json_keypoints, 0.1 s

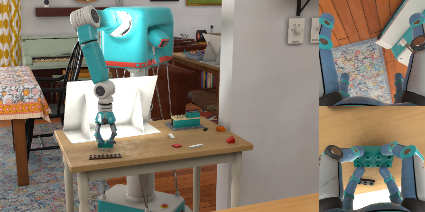R 171 -614 783, -1 0 -100, -97 24 1, 38, tips 0 -25 122, 27 0 122, 0 27 122, -27 0 123. L -131 349 475, 7 -3 -100, 97 -22 8, 126, tips 0 73 123, 73 0 123, 0 -73 123, -73 0 123. Base. Camera 1118 -2085 1339, -42 88 -23, 90 43 0
{"right": {"points": [171.6, -614.5, 903.3, 199.0, -621.5, 783.1, 142.4, -607.3, 783.6], "thumb": [0.0, -24.8, 121.8], "index": [27.2, 0.0, 122.3], "middle": [0.0, 27.0, 122.5], "ring": [-26.9, 0.0, 122.5]}, "left": {"points": [-139.9, 352.6, 595.1, -60.4, 332.7, 481.0, -202.5, 365.0, 469.9], "thumb": [0.0, 72.7, 123.1], "index": [72.8, 0.0, 123.1], "middle": [0.0, -72.8, 123.1], "ring": [-72.8, 0.0, 123.1]}, "base": [0.0, 0.0, 0.000]}

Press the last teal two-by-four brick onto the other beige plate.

{"right": {"points": [171.6, -614.6, 915.3, 191.8, -619.7, 795.1, 149.5, -609.1, 795.4], "thumb": [0.0, -1.8, 109.8], "index": [-5.8, 0.0, 103.3], "middle": [0.0, -6.0, 103.5], "ring": [7.1, 0.0, 102.5]}, "left": {"points": [-139.6, 352.6, 595.1, -60.3, 332.7, 480.9, -202.3, 365.0, 470.0]}}
